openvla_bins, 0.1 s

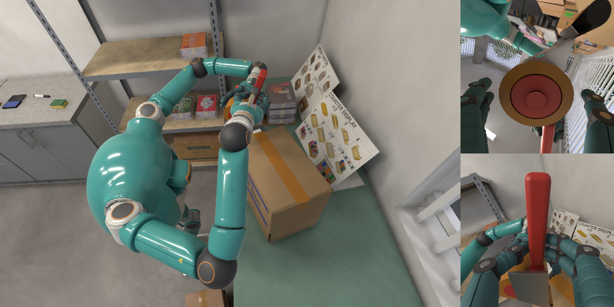R 76 -177 723, 28 -60 75, 94 34 -7, 16, tips 0 -17 145, 12 16 146, -12 15 146. L 42 -159 835, -32 78 -54, 93 36 -3, 126, tips 0 75 145, 12 -74 146, -12 -74 147. Base. Camera 1015, -9 -63 -78

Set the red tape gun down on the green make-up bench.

128 128 128 128 128 128 2 128 128 128 128 128 128 128 128 128 127 131 126 128 128 128 255 128 128 128 128 128 128 128 128 128 128 128 128
